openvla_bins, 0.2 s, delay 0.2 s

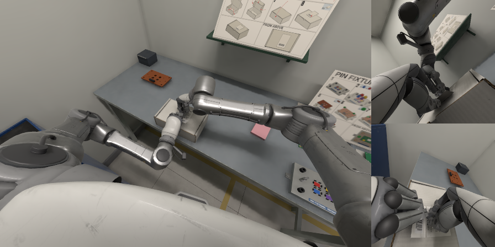R -12 -48 696, -3 70 72, -61 -58 54, 0, tips 17 43 134, 25 53 134, 6 51 133, -11 53 130. L -32 -26 661, 9 -31 95, -25 91 33, 8, tips 15 -31 135, 17 -65 136, 7 -47 71, -11 -45 65. Base. Head 16 55. Camera 1438, 0 -57 -82

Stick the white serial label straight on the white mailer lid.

128 128 128 128 128 128 0 129 127 128 128 128 128 128 128 128 128 128 128 127 129 127 128 128 128 25 128 128 128 128 128 128 128 129 130 128 128 128 128 128 128 128 128
